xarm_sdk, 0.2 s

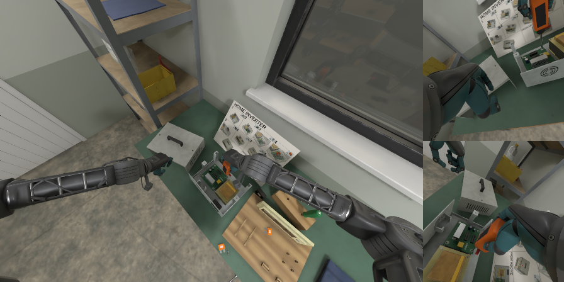R 477 -17 204, 1 0 -100, 71 70 1, 35, tips 19 22 124, 22 72 126, 5 72 125, -12 63 121. L 416 276 172, 0 1 -100, -94 35 0, 6, tips 18 -32 106, 18 -62 108, 7 -43 74, -10 -40 66. Base. Head 11 59. Camera 227 13 828, 51 10 -86, 20 -98 0
right.set_servo_cartesian([477.1, -16.7, 204.2, 179.4, 0.2, 134.8])
right.set_gripper_position(313)
right.move_thumb(19.3, 21.5, 124.3)
right.move_index(22.2, 72.0, 125.7)
right.move_middle(4.6, 71.8, 125.5)
right.move_ring(-12.4, 63.3, 120.8)
left.set_servo_cartesian([416.3, 276.0, 172.3, 179.9, 0.4, -110.2])
left.set_gripper_position(49)
left.move_thumb(17.6, -31.9, 106.5)
left.move_index(18.0, -61.7, 107.8)
left.move_middle(6.5, -43.2, 74.1)
left.move_ring(-9.8, -40.2, 66.0)
base.move(0.0, 0.0, 0.0)
head.move(11.4, 58.9)

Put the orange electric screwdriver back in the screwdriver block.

right.set_servo_cartesian([477.5, -16.0, 202.7, 179.3, 0.2, 129.0])
right.set_gripper_position(178)
right.move_thumb(20.5, 62.6, 107.3)
right.move_index(20.5, 46.0, 117.5)
right.move_middle(4.2, 57.7, 120.5)
right.move_ring(-12.5, 60.2, 119.8)
left.set_servo_cartesian([416.4, 276.3, 172.2, 179.9, 0.4, -110.2])
left.set_gripper_position(53)
left.move_thumb(17.7, -31.7, 106.4)
left.move_index(18.0, -61.5, 107.7)
left.move_middle(6.5, -43.3, 74.3)
left.move_ring(-9.8, -40.3, 66.0)
head.move(11.5, 58.9)
